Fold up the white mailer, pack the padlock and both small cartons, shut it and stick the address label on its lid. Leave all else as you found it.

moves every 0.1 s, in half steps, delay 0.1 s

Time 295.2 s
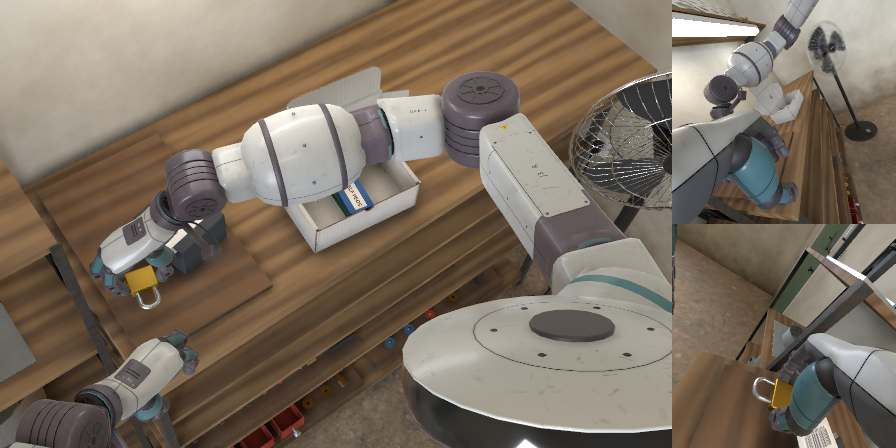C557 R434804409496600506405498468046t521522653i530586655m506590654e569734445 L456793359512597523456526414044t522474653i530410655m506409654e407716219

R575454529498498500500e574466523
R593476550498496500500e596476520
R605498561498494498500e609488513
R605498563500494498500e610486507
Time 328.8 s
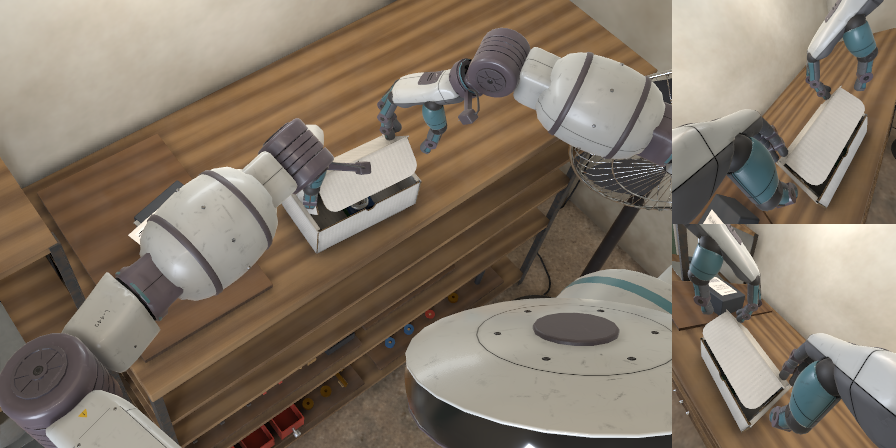C557 R549787477499600495413502550048t522524654i531592655m506592654e673740419 L505786449505600498508498400047t521476653i529408655m506408654e431738335

R485496492487522488500e460538513 L513494510487476492500
R480498481492536501500e486524498 L525498509499466490500
R475500471495544511500e504522486 L535500508509456491500
R478502467500542518500e517522476 L538502505517458494500
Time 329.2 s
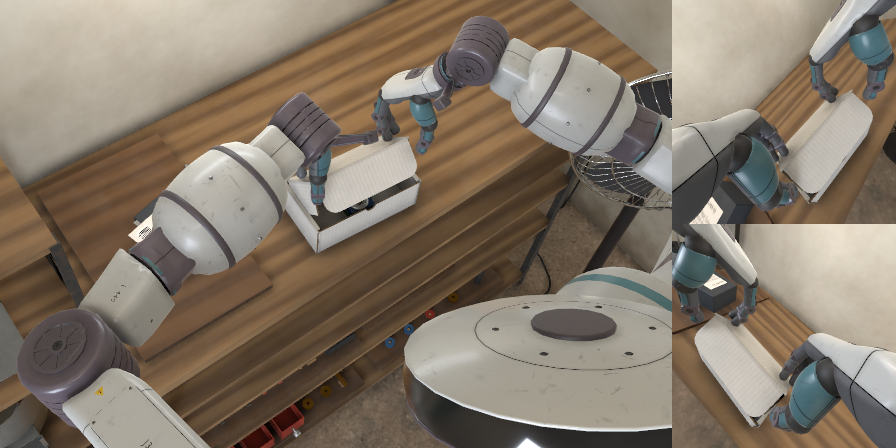C557 R546787476508598483423517562048t522524654i530592655m506592654e664748422 L508786450512598486523483404047t521476653i530408655m506408654e436737340

R489506472507528525500e533526458 L530504500525472497500
R498510480515514528500e540552434 L517510492532486502500
R504514482524504531500i500501500e530596405 L510514487539494511500
R508516485535500530500e524614386 L508516485542498517500
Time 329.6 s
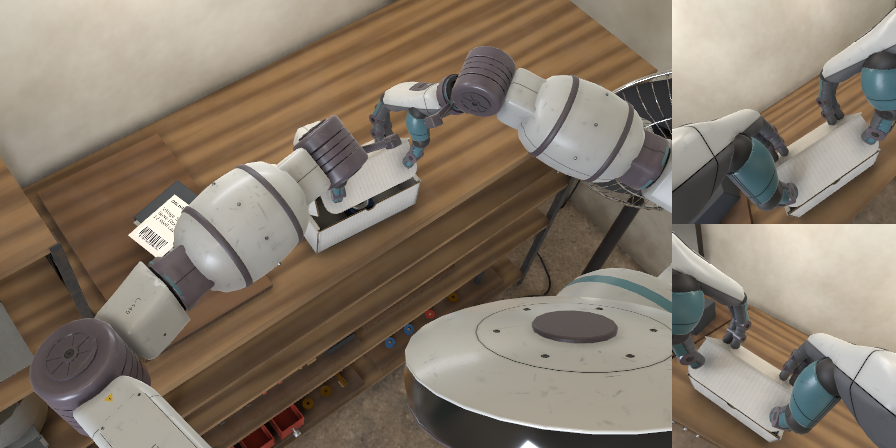C557 R543787471489598487436503577048t522524654i530591655m506593654e669755414 L513787451516599504543497410048t521476653i530408655m506407655e438743339

R510520487541500529500 L508520485543500523500
R509524489541500527500m500499500 L510522487543502525500e495536473
R507528493534500522500 L507526493536502520500e500532480
R502530500522500515500m500499500 L502528498525502513500
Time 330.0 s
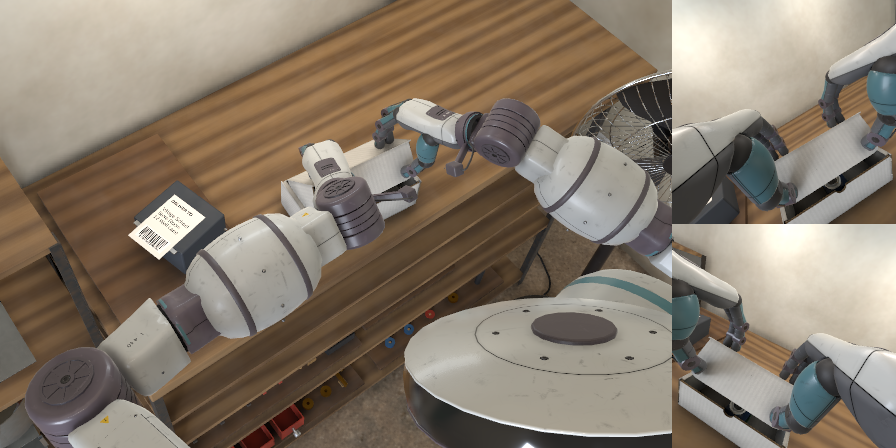C557 R543790469469594511440471574048t522524654i530593655m506593654e674775391 L514790450502594533542529414048t521476653i530408655m506408655e436751333

R497532508513500510500i500499500 L495532505513500508500
R492530513507500505500 L492530513
R495522511t499500499 L495520511502500502500
hold
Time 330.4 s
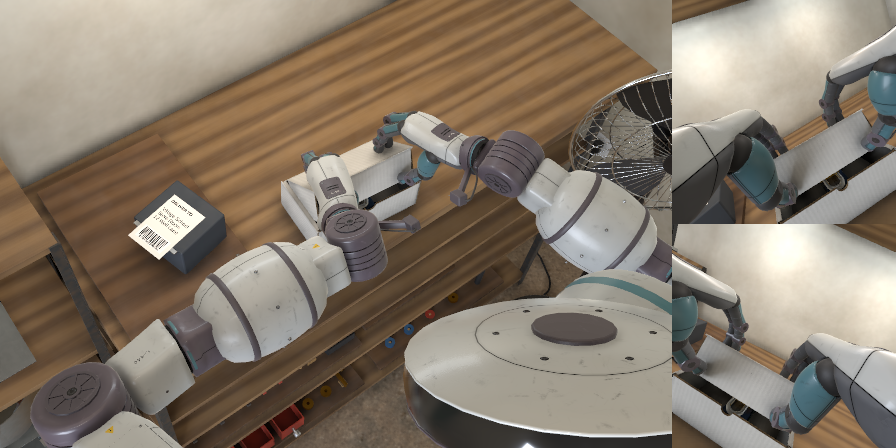C557 R543795470462590521442459571048t522524654i530592655m506592654e673783381 L514794450496590544540542418047t521476653i530408655m506408654e437756331

R500504502
Lt500501500
hold
Rt500501500
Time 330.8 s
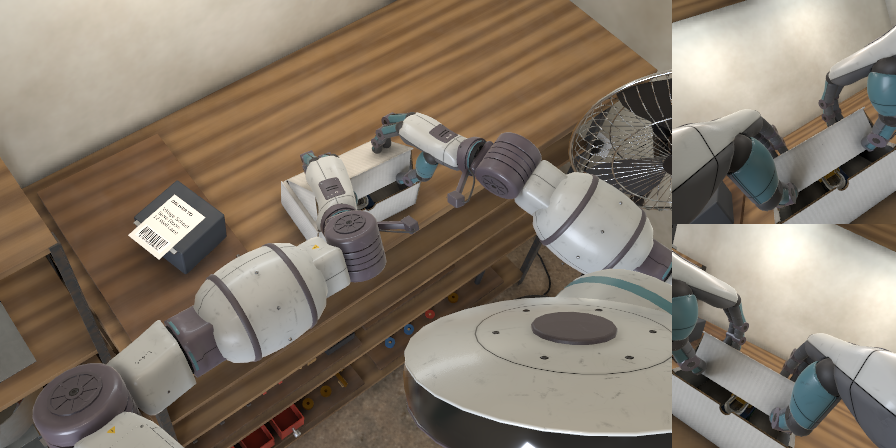C557 R543796471461590522443458570049t521523653i530592655m506592654e673783381 L514796451496590544539542418048t521476653i530408655m506408655e437756331

R500506504495500495500 L498506502492500497500
R499510506489500491500 L496512503487500492500
R499512506489500491500t500501501 L496514503487500492500e498488504
R502514502491500493500t500502501 L498516502491500495500
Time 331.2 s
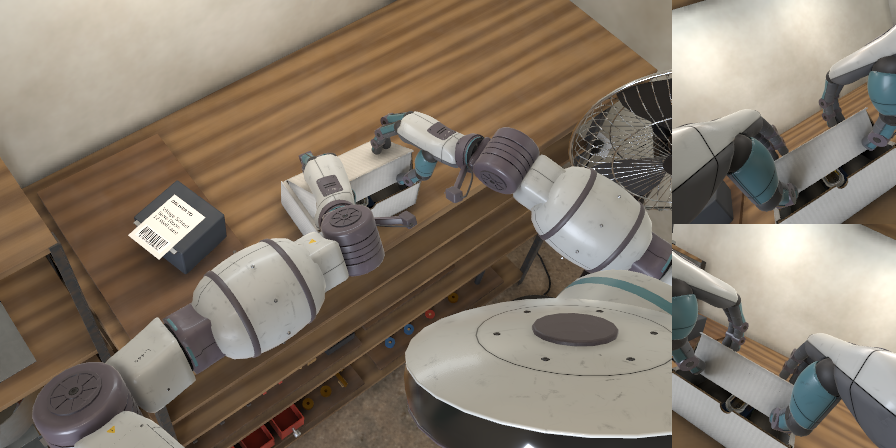C557 R543797471464591519442462572050t521523653i530592655m506592654e672782383 L513797451498591541540538417048t521477653i530408655m506408654e437755331

R502512496 L502512496t500499500
R505512493496500498500t500504500m500498500 L505512493496500498500
hold
Rm500496500
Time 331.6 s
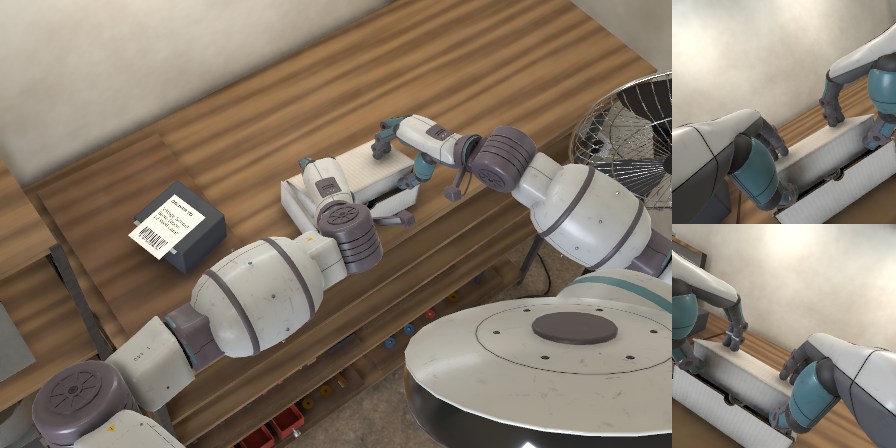C557 R543800470467593516440467573050t521523654i530592655m506595655e673781385 L514800450500593536541533415049t521477653i530408655m506405655e437755331

R500502500 Lm500503499
Rt500503499
Rt500502499i500502500 Lt500502500i500498500m500502499
R502502498494500497500t499498499i500505500m501500499 L502502496496500498500t500506500i500494500m500498499
R505502495491498493500t499493499i500508500m501504499 L505500493490500497500t500509500i500491500m500493499
R507502495491498493500t499488500i500510500m501508499 L505500493489500495500t500510500i500490500m500489500
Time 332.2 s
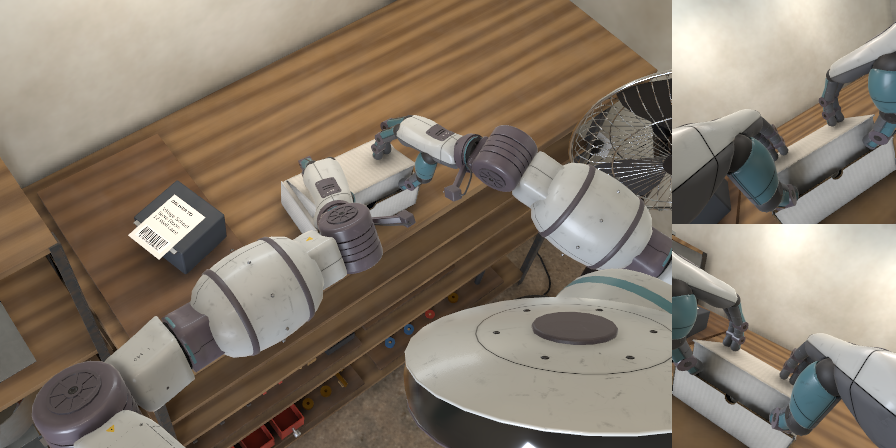C557 R544800470468594514440469574054t521521653i530595655m506596655e673780385 L514800450501594535541531414056t521480653i530404655m506403654e437755331

R507500495491500493500t500486500i500509500m500510499 L505498495491500495500t500508500i500492500m500489500
R505500495493500493500t501492500i500506500m500509499 L503500494492498497500i500495500m500494500
R503498494493500493500t501498500m499506499 L503498494492498497500m500499500
R505502495493500495500 L503500494492500497500
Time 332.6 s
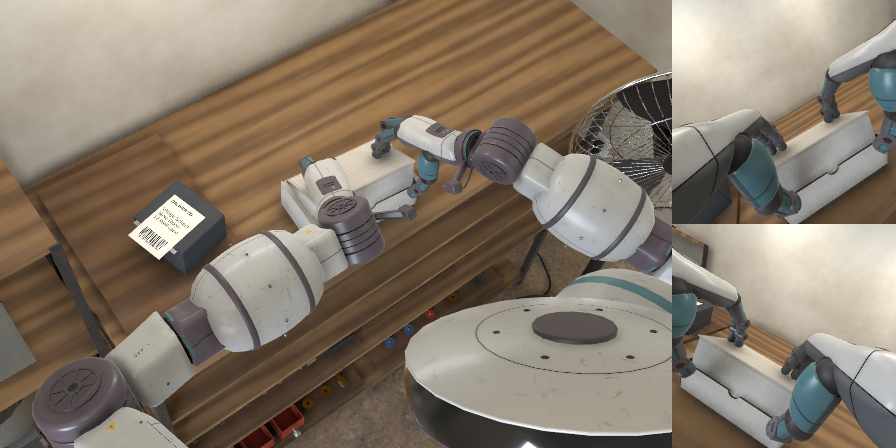C557 R545800468473596509438476575078t521508653i530606655m506608654e674777389 L515800448504596529543524413076t521489653i530394655m506391654e437754332

R505502495494500497500m499500500 L503502494494500497500m500503501
R505508495496500498500m500498501 L505508493494500497500m500505500
R503512494497500496500m500496501 L505514493494500497500
R503520492497500496500m500495501 L505520493494500497500m500506500e500502500
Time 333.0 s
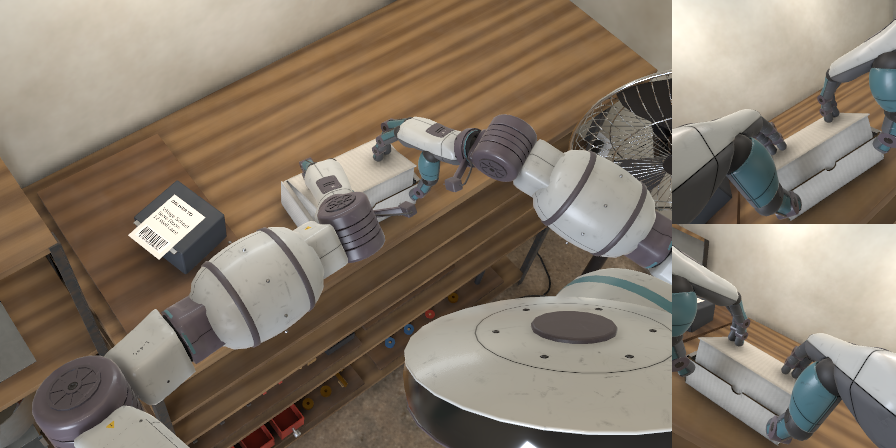C557 R546800467475597506438479576079t521509653i530607655m506611654e675775390 L516800447505597525543521412078t521490653i530394655m506390655e437754332

R505522493496500498500m500494500 L505524493m500506500
R505522495496500498500m500495500 L503522494496500498500
R502518498496500498500m500495500 L502518498496500498500
R500514500 L502514500
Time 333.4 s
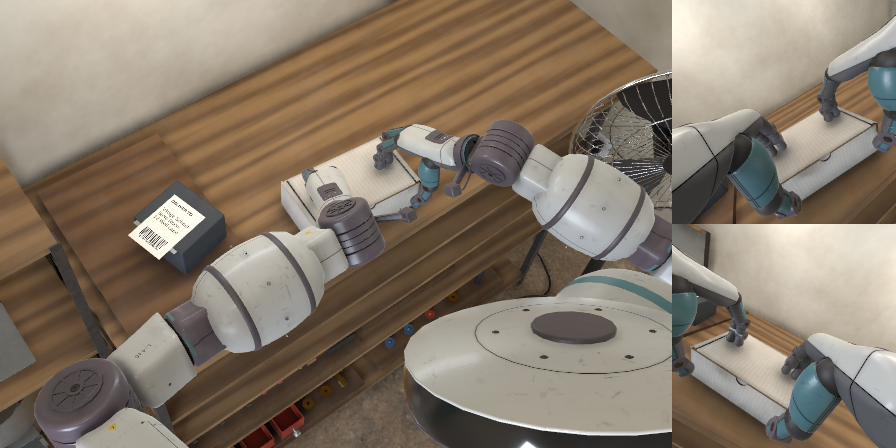C557 R547804466477597504437482576077t521509653i530606655m506607654e675775389 L517804446506597522543518411075t521490653i530394655m506395655e437755332

R500514500 L502514500
R500514498496500500500
L500512500496500498500m500501501
Rm500496501
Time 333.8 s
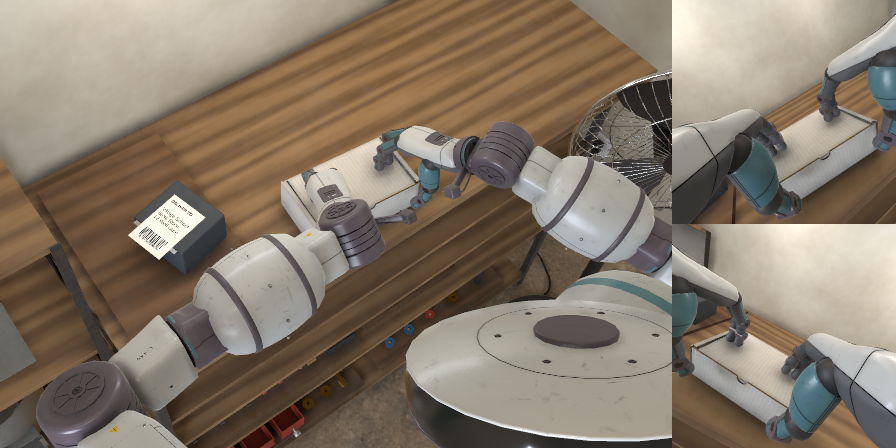C557 R547805466477597504437482576077t521509653i530606655m506608654e675775389 L517805445506597523543518411075t521490653i530394655m506395654e438756332

Rm500495501
R500506502t500502500i500498500m500497501 L500506502
R500478502t500506500i500495500m500494501 L500476502e495482507
R498442502494498497500t500509500i500492500m500491500 L500440500e489464511
R484410498497494494500t500511500i500490500m500490500 L491416493498502500500m500500501e477452505
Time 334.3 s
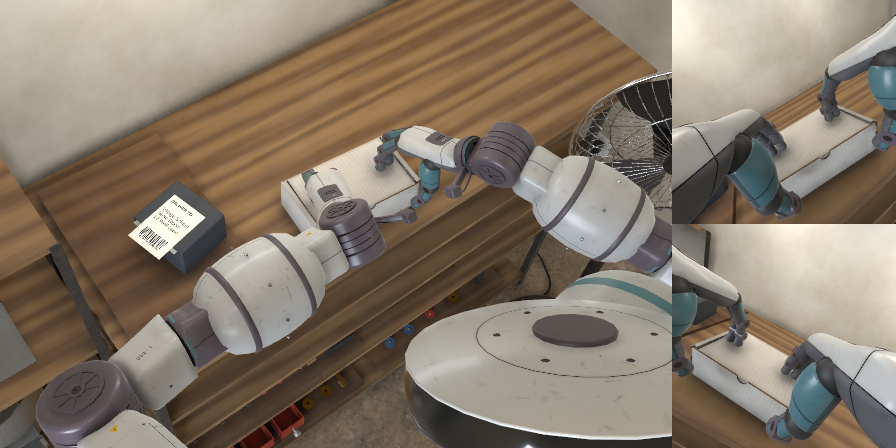C557 R547805466477597504437482576076t521510653i530605655m506608654e675775390 L517805445506597522543517411076t521490653i530394655m506394654e437755332

R471406490497488490500t500511500i500489500m500490500 L481424476498506502500m500498500e471452492
R460432483496484485500t500510500i500489500m500490500 L472454464496508503500
R453454486494482485500t500508500i500495500m500494500e475424588 L468472462495510505500
R451474486494480483500t500502500i500495500m500495500e473418585 L469488460495510505500
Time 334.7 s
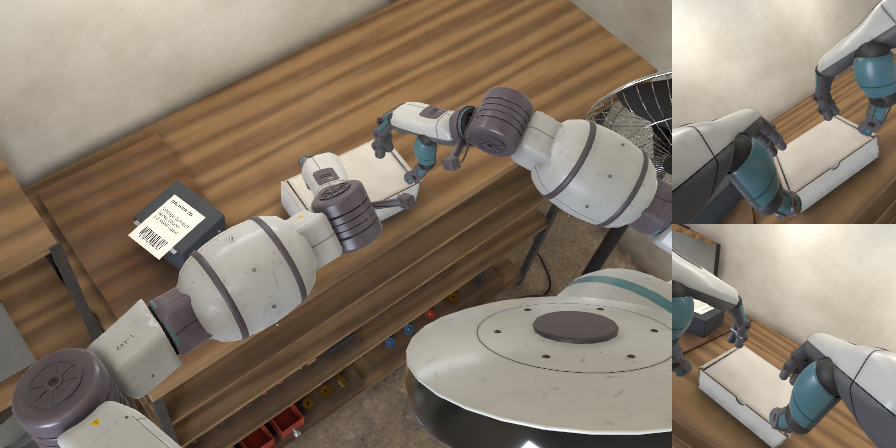C557 R542787464483599500431488572047t522525653i530591655m506593655e673764403 L514789441506598520540516410076t521490653i530394655m506394655e432746331

R453476488494480485500t500502500m500496500e463438574 L468486462497510506500
R453476486494480485500m500499500 L469486460497508506500
R450478482494480485500t500499500m500499500 L467490456495510505500
R444480481496478483500t500501500 L465490453495510505500
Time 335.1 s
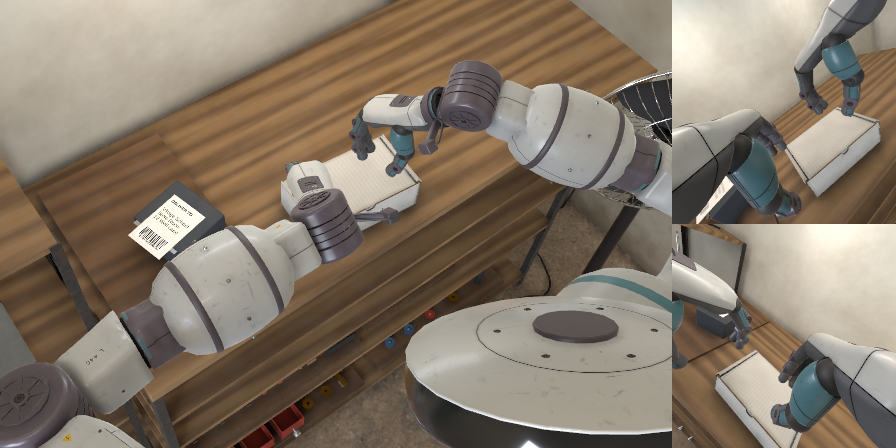C557 R534783461493600495422498563038t522528653i530586655m506587654e665753419 L508787434503598518534516407076t521490653i530394655m506394655e425742324

R440482481496478483500t500507499i500495499m500497499 L462490451495512505500e460476451
R440484481496478483500t500502500i500501500m500499500 L462494451496512503500e460474447
R434484478496476481500i500502500 L458494447498512504500e459474437
R417484472496468479500 L448492433497516506500e454472416
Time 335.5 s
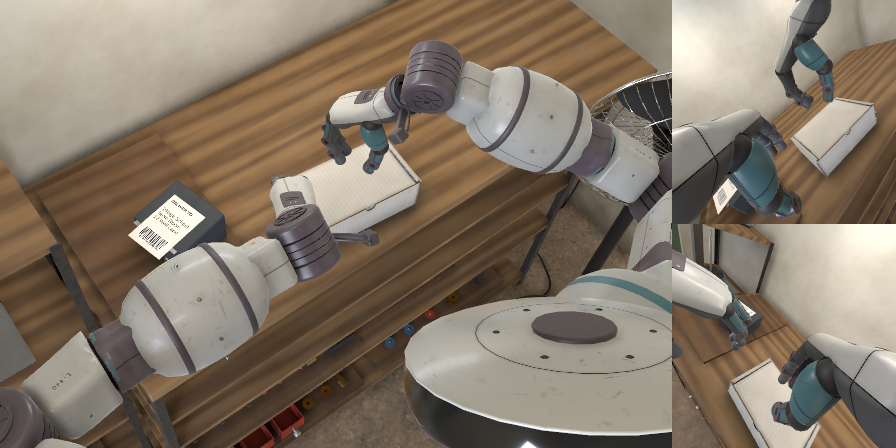C557 R522779457508599492413511549032t522532653i530583654m506586654e647757428 L500785423500599515525515404076t521490653i530394655m506394655e417738314

R400488464495464475500 L438496416497520506500e449470393
R383494455495460473500 L427500403498524504500e446468364
R367496450497456473500 L419502391500526502500e449464339
R359498447499454478500 L415502385502530500500e458458318
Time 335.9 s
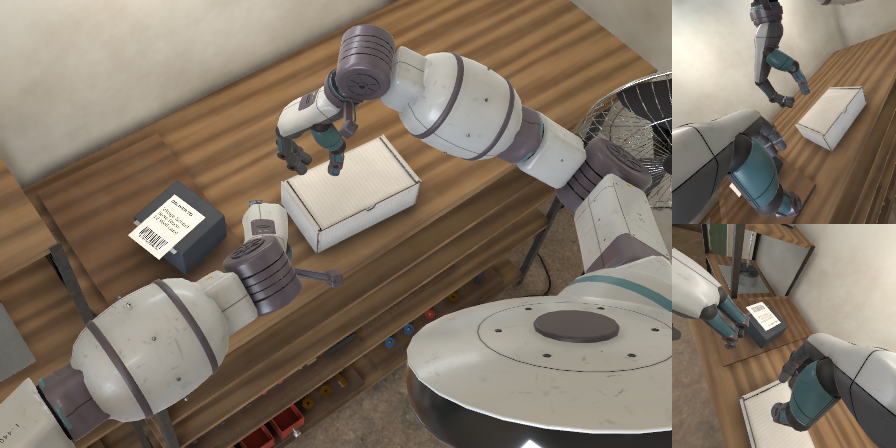C557 R504776450525596492407527526036t521530653i530586654m506586654e617761437 L488784407498599515511515402076t521490653i530394655m506394655e407732293

R360500445500454480500 L416508381502530498500e473458309
R363498447500452482500 L418510383504532498500e489454307
R367498448500452482500 L420516383504532497500e505448311
R381504453502456482500e357454487 L427520390506530497500e517450331
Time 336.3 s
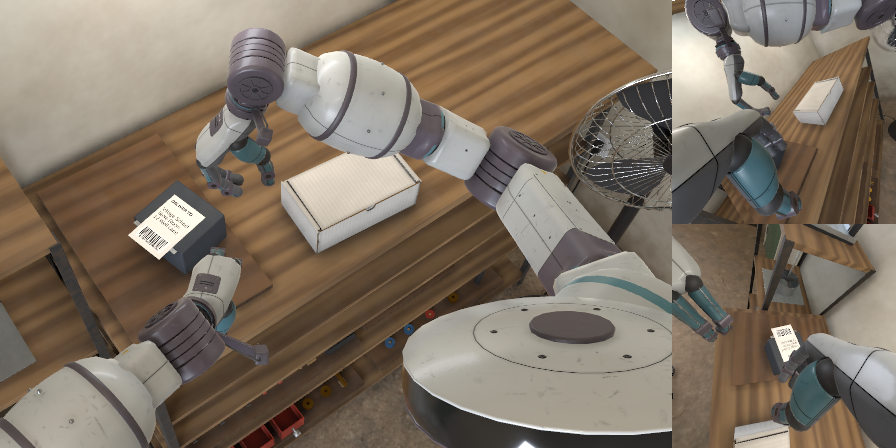C557 R476775440541591503409541495036t521530653i530586654m506586654e580758439 L471785384500598517490517402076t521490653i530394655m506394655e401723255

R398510461504460482500e386434496 L435522403507528495500
R413512469504462484500e407422501 L444522415507526495500
R415522471506460485500e403438484 L450520427505522495500
R407538469510454485500 L459518443504516497500
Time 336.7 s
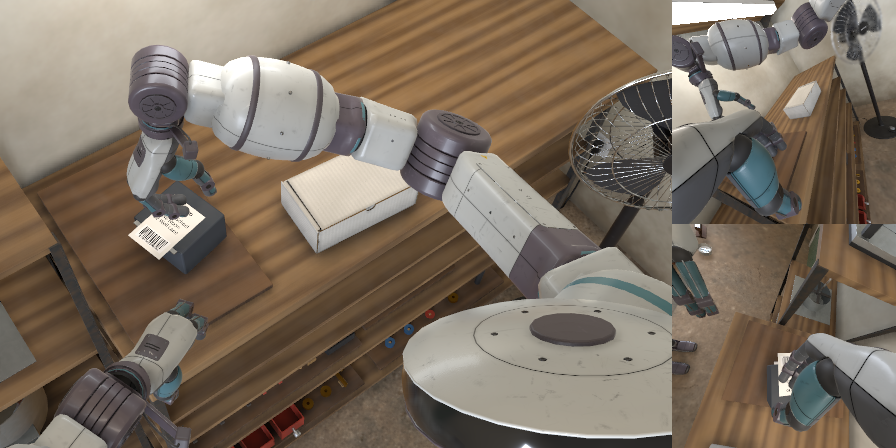C557 R454777432550585518421553470036t522530653i530586654m506586654e554745437 L458788364506597522471523407076t521490653i530394655m506394655e405714225

R408550465512450483500 L470516462504510497500
R417548470512454485500e405466454 L484508482502506498500
R444536481509466489500e437462470
R476516495e473474489
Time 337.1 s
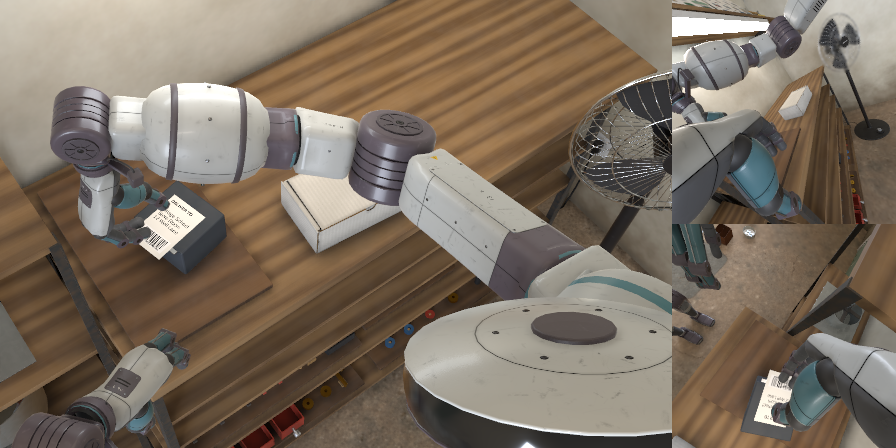C557 R436785426550576541441565451036t522530653i530586654m506586654e532738428 L452791355510596525464527411076t521490653i530394655m506394655e409711215

R498506500
hold
hold
R497524496 L498502500
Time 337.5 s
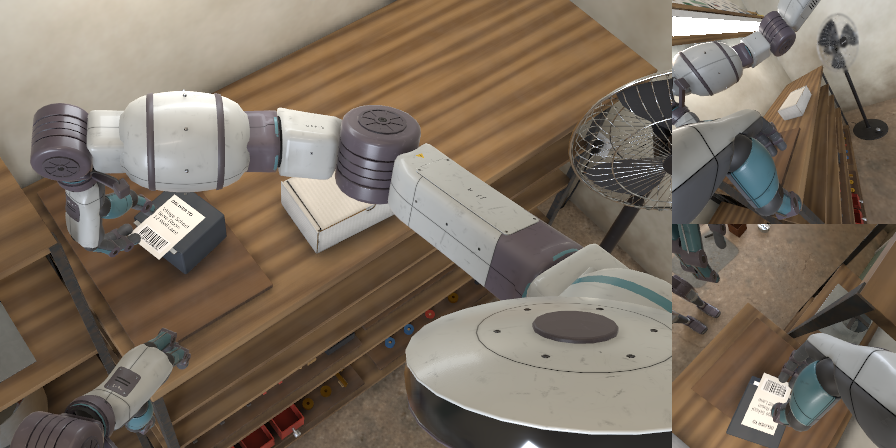C557 R433787426549574546446567449036t522530653i530586654m506586654e528735426 L453791356510596524463526411076t521490653i530394655m506394655e409711215

R493548493
R495566493
R496560498
R502546504
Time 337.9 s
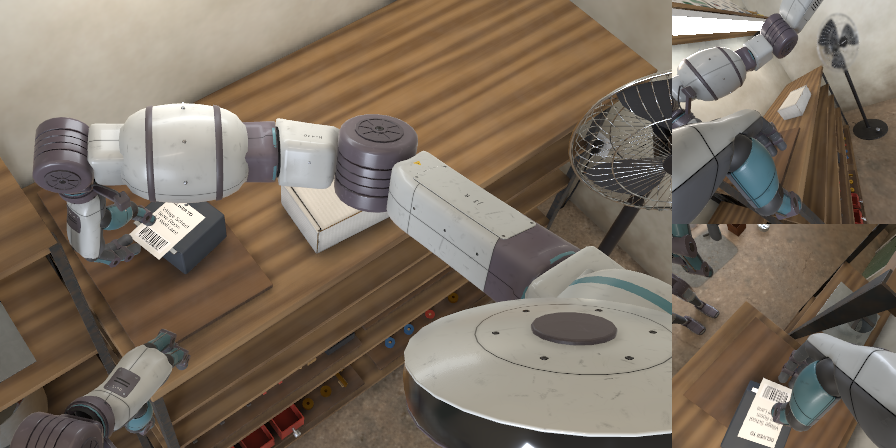C557 R432795424549574546446567449036t522530653i530586654m506586654e528739424 L452791355510596524464526411076t521490653i530394655m506394655e409711215

R507532507
R509516509
R509506509
R505500507
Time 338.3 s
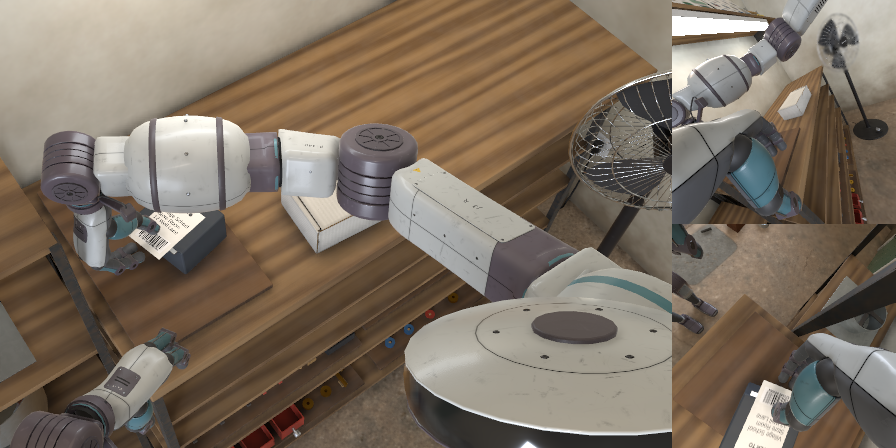C557 R433802426549574546446567449036t522530653i530586654m506586654e529742424 L452791356510596524463526411076t521490653i530394655m506394655e409711215

R502500504
hold
hold
Rt500501500i500499500m500498500
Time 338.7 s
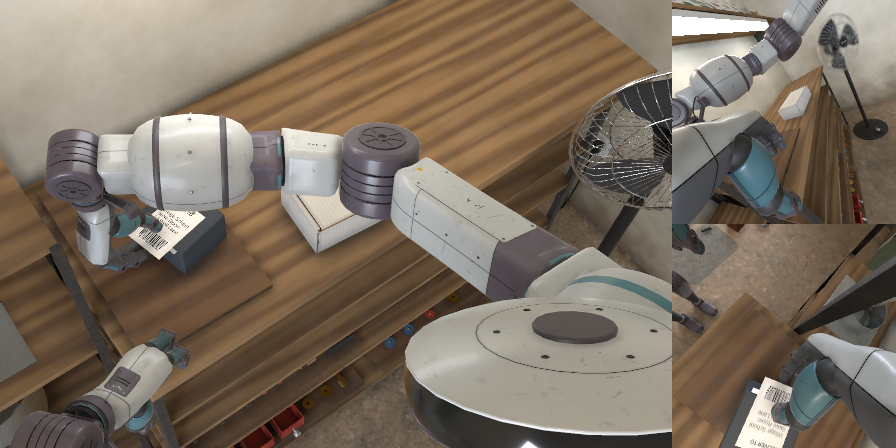C557 R434802427548575546446567449036t522530653i530586654m506586654e529742424 L452791355510596524464526411076t521490653i530394655m506394655e409711215

Rt500505500i500496500m500495500
Ri500496500m500495500
Rt500504500i500495500m500495500
Rt500504500i500495500m500495500
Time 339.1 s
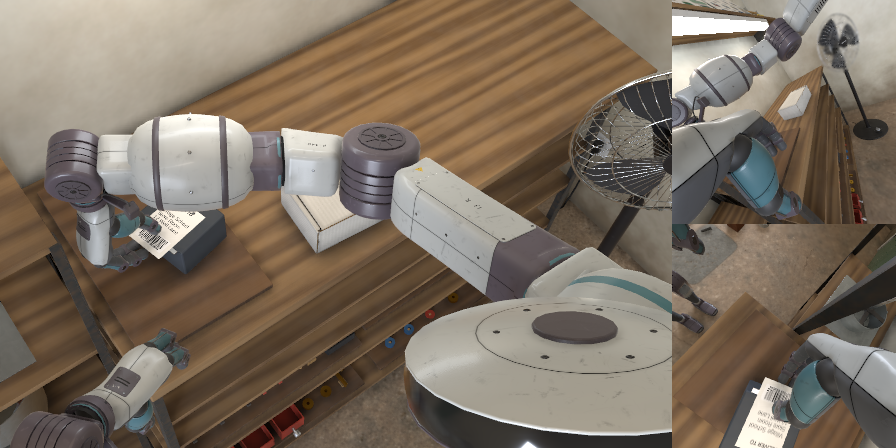C557 R434802427548575546446567449027t522535653i530583654m506581654e529742424 L452791355510596524464526411076t521490653i530394655m506394655e409711215

Ri500495500m500495500
Rt500504500i500495500m500495500
Rt500504500i500495500m500495500
Rt500504500i500495500m500495500
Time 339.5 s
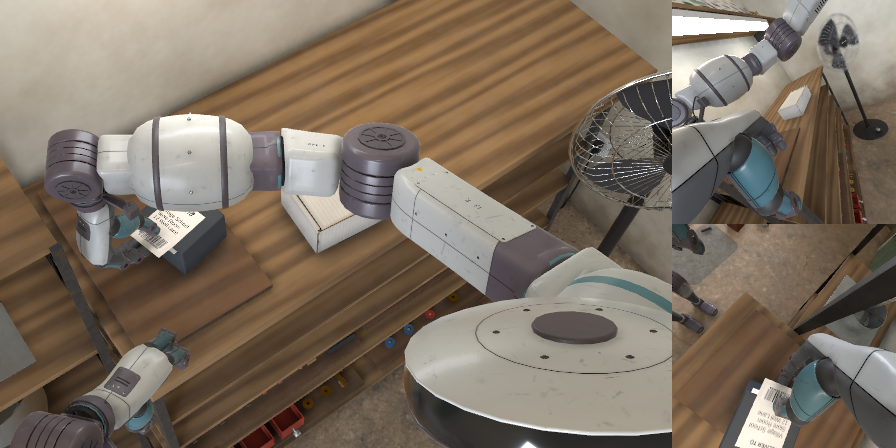C557 R434802427548575546446567449017t522539653i530576655m506575655e529742424 L452791355510596524464526411076t521490653i530394655m506394655e409711215

Rt499504500i500495500m500495500
Rt499504500i500495500m500495500
Rt500504500i500495500m500495500
Rt500505500i500495500m500495500
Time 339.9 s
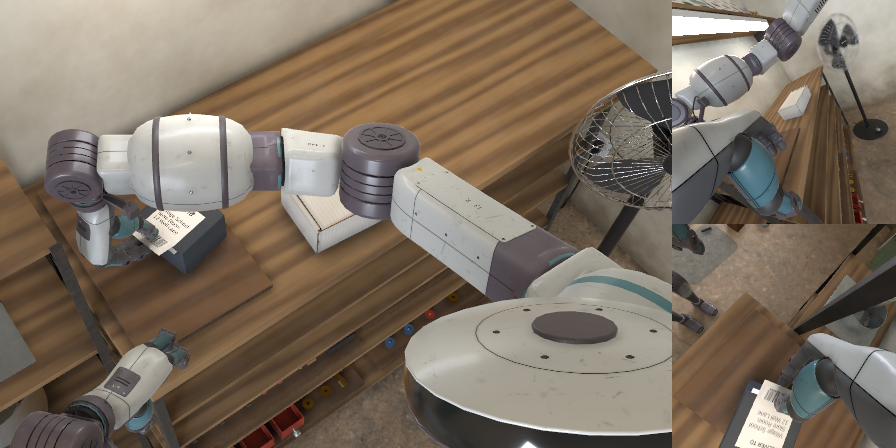C557 R434802427548575546446567449007t521543653i530571655m506569655e529742424 L452791355510596524464526411076t521490653i530394655m506394655e409711215

Rt500505500i500495500
Rt500503500m500499500
Rt500503499i500498499m500499499
Rt501507497i500496498m500497498
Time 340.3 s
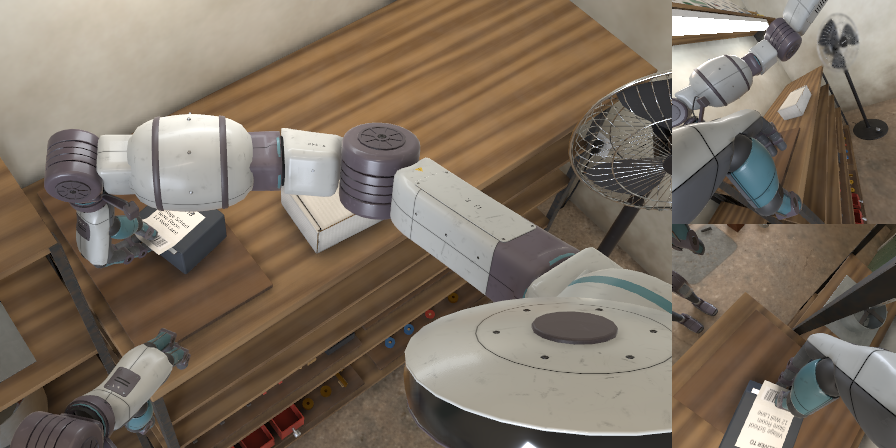C557 R434802426548575546446567449000t521546654i530566655m506566655e529742424 L452791355510596524464526411076t521490653i530394655m506394655e409711215

Rt501509496i500495497
Rt501509497
Rm500497499
Ri499495499
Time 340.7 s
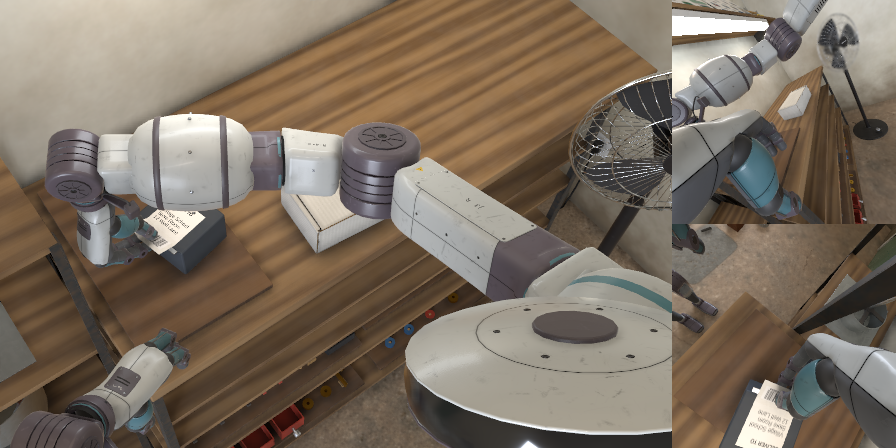C557 R434802427549574546446567449000t521547653i530565654m506565654e529742424 L452791356510596524464526411076t521490653i530394655m506394655e409711215

hold
hold
R498496498t501509497
R498492498
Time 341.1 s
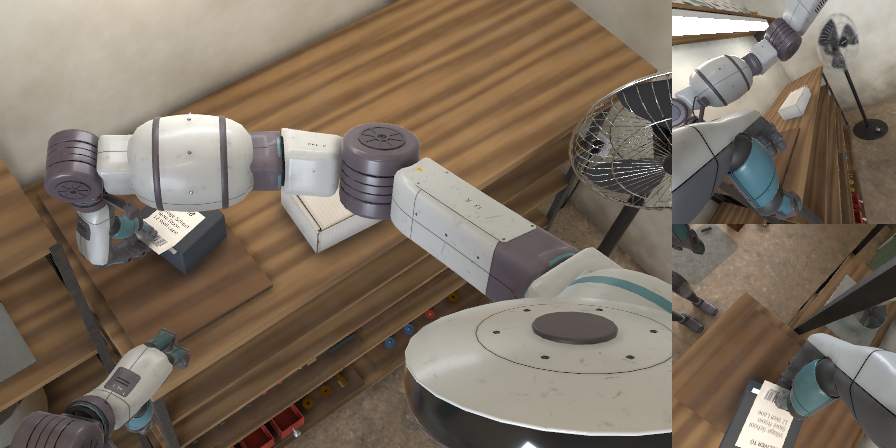C557 R434802427549574546446567449000t521547653i529565654m505564654e529742424 L452791355510596524464526411076t521490653i530394655m506394655e409711215

R495488493
R493482489
R491470489
R495456495
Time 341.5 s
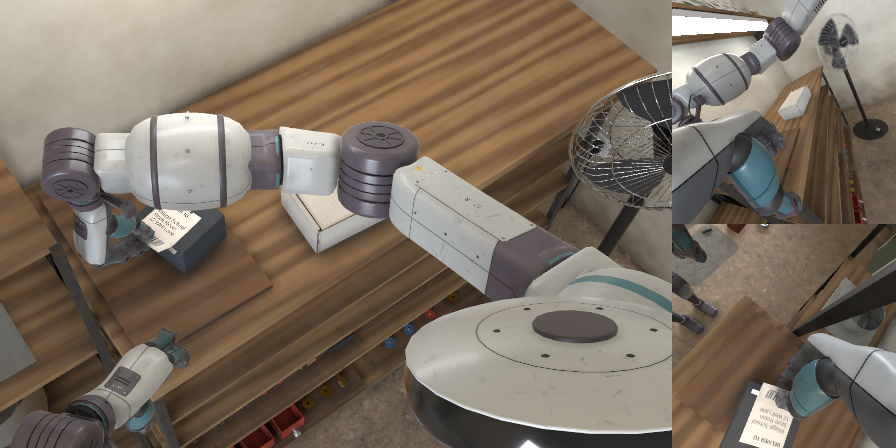C557 R433799425548575546446567449000t521548652i529564654m505565654e529741424 L452791356510596524464526411076t521490653i530394655m506394655e409711215

R501430504
R509410509e505440525
R520408519e516426536
R535428524e532442538
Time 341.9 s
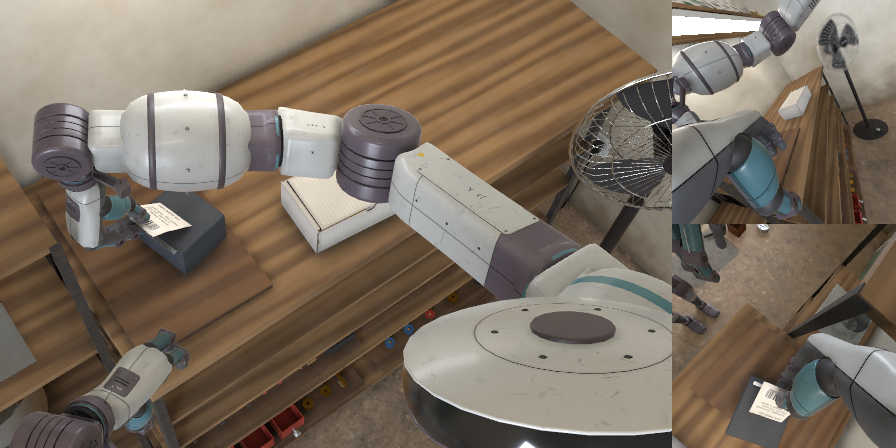C557 R433784426548575546446567449000t521548652i529564654m505565654e528734427 L452791356510596524464526411076t521490653i530394655m506394655e409711215

R568462535500506498500
R593482546502510496500
R613494552503512494500
R618498553503514494500e604486553
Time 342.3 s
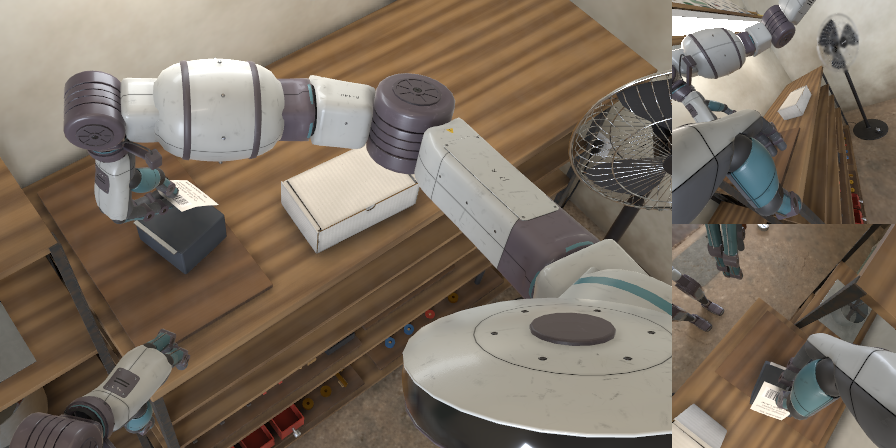C557 R448777433551573545445568452000t521548652i529564654m505565654e540728436 L452791355510596525464526411076t521490653i530394655m506394655e409711215

R618500553503514494500e609470552
R618500553503514494500e610474544
R619502551503514494500e609492533
R618502553503514494500e609498527
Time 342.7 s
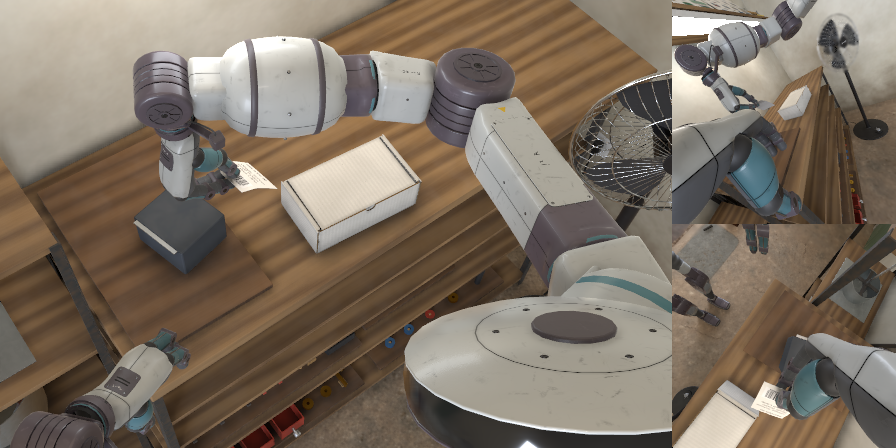C557 R472776444557571542443571459000t521548652i529564654m505565654e561724446 L452791355510596525464526411076t521490653i530394655m506394655e409711215

R617502552501512494500e608496521
R617502552500512496500
R617502552503514494500
R617506552503514494500
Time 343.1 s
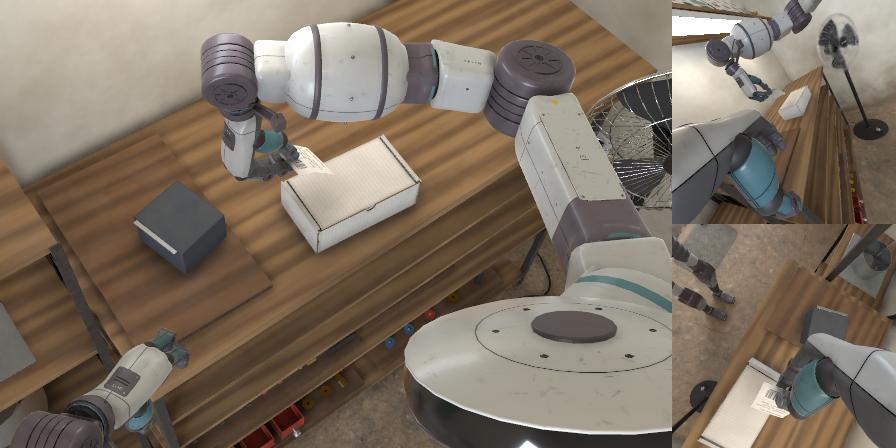C557 R496776455562568538441573465000t521548652i529564654m505565654e584724451 L452791356510596525464526411076t521490653i530394655m506394655e409711215

R615508550501512494500
R609508548501512494500e597490498
R595510544502510496500e583488496
R576510535502508496500e565490494
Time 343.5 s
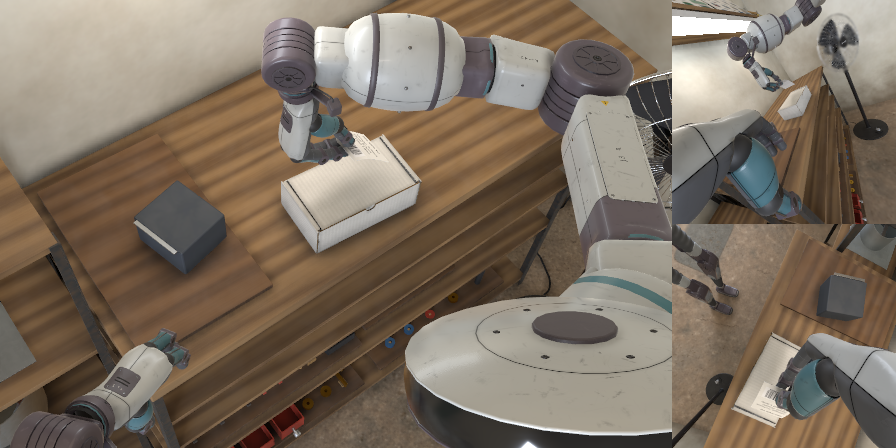C557 R520778465568566533441575471000t521548652i529564654m505565654e605723451 L452791356510596525464526411076t521490653i530394655m506394655e409711215

R546506520
hold
hold
hold
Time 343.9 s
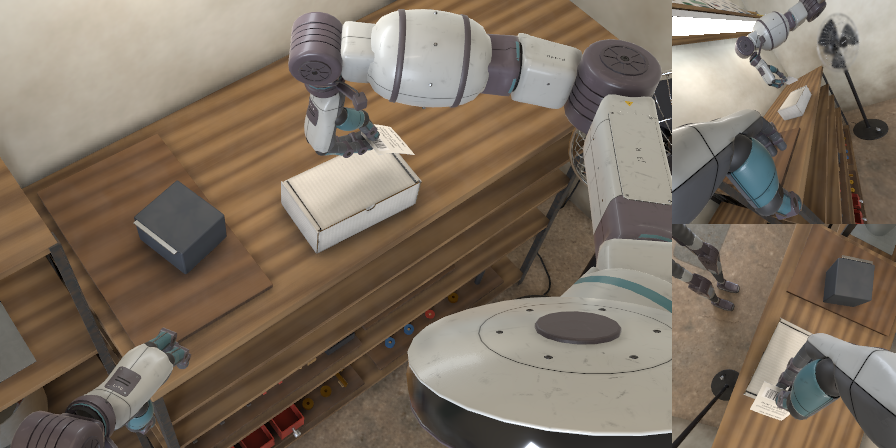C557 R528779468569565532441576473000t521548652i529564654m505565654e614721450 L452791355510596524464526411076t521490653i530394655m506394655e409711215

R490522497
R485546494
R479558489498500502500
R475550489498500504500
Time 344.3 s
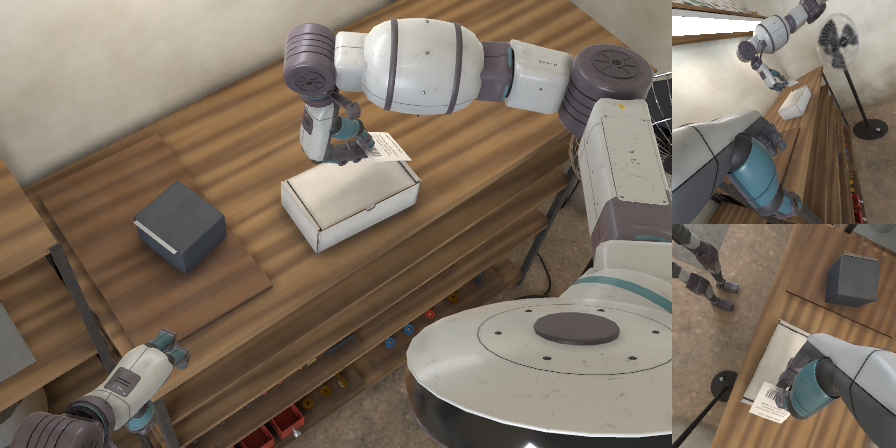C557 R526785467569564532441576473000t521548652i529564654m505565654e613723450 L452791355510596524464526411076t521490653i530394655m506394655e409711215

R476546485497500510500t500507498i500496498m501496498
R480544485494500515500
R483538488488500529500
R489532491481498540500
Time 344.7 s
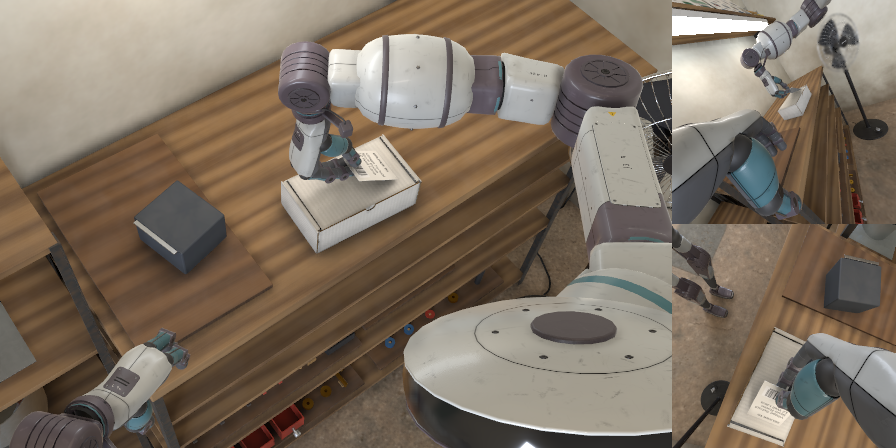C557 R521794464564571529436571470000t521548652i530565654m506564654e611728449 L452791355510596524464526411076t521490653i530394655m506394655e409711215

R498522496478498550500e585506484
R502514498475500553500
R506510503475500555500
R508508503475500555500
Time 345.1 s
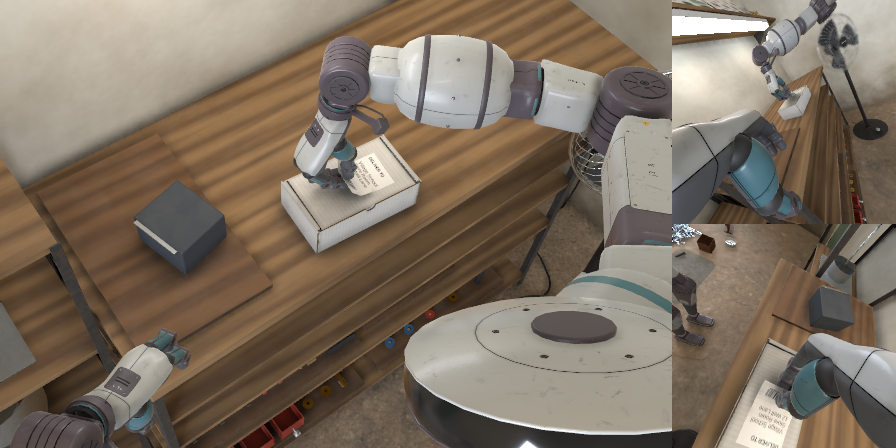C557 R519800463537591517417541461000t521548652i530565654m506564654e625730446 L452791355510596524464526411076t521490653i530394655m506394655e409711215

R511506505475500555500
R511504507475500553500
R509506507478500546500
R507512507483500536500
